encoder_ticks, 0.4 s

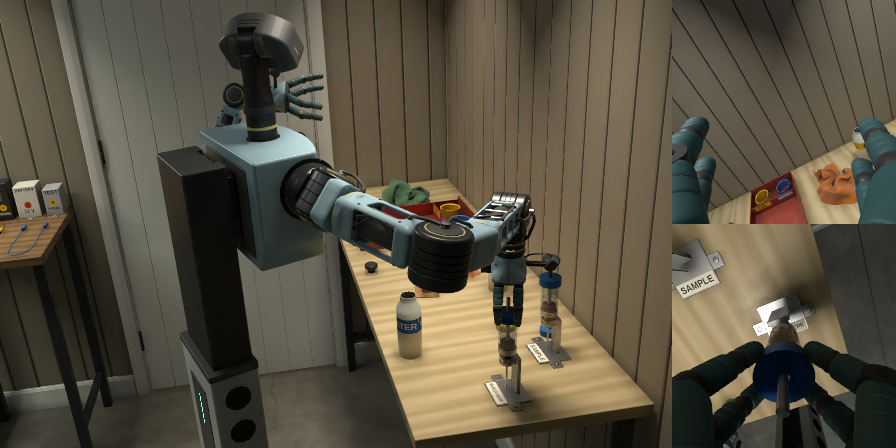R joints 52 84 -61 119 82 -84 166, 387 -358 191, 0 0 -100, -67 -75 0, 29, tips 19 -23 130, 19 23 130, -19 22 131, -19 -22 131. L joints -15 37 72 133 108 -73 43, 369 388 515, 88 -47 -7, -46 -78 -43, 112, tips 19 66 131, 19 -66 131, -19 -66 131, -19 66 131. Torso joints 782. Base. Camera -435 -1293 902, 41 83 -38, 88 -47 -8
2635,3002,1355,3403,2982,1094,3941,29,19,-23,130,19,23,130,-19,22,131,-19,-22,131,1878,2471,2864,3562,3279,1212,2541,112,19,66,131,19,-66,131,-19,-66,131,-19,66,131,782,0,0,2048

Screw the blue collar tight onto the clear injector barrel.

2636,3000,1357,3401,2983,1090,3860,41,19,-30,130,19,30,131,-19,30,131,-19,-30,131,1878,2470,2864,3563,3279,1212,2541,112,19,66,131,19,-66,131,-19,-66,131,-19,66,131,782,0,0,2048
